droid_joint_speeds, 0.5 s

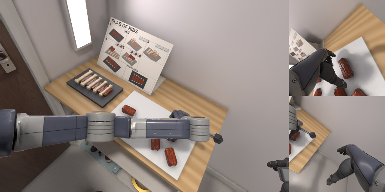R joints 76 71 -48 105 68 -99 12, 445 -391 261, 0 0 -100, 100 0 0, 96, tips 15 -12 123, 21 106 124, 4 106 125, -13 107 122, -28 104 102. L joints -31 64 -41 40 -2 -95 66, 569 -107 65, -7 20 -98, -95 -31 0, 69, tips 15 10 124, 15 -103 124, 6 -44 75, -10 -40 66, -21 -39 59. Torso joints 528. Base. Camera 155 -128 669, 59 29 -75, 56 -82 12

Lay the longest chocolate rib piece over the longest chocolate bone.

[0.00, 0.00, 0.00, 0.00, 0.00, 0.00, 0.00, 0.00, 0.000, 0.000, 0.000, 0.000, 0.000, 0.000, 0.000, 0.000, 0.000, 0.000, 0.000, 0.000, 0.000, 0.000, 0.000, -0.01, -0.01, 0.00, -0.04, 0.00, 0.03, 0.02, 0.29, 0.000, 0.000, 0.000, 0.000, 0.000, 0.000, 0.000, 0.000, 0.000, 0.000, 0.000, 0.000, 0.000, 0.000, 0.000, 0.000, 0.000, 0.000, 0.000]
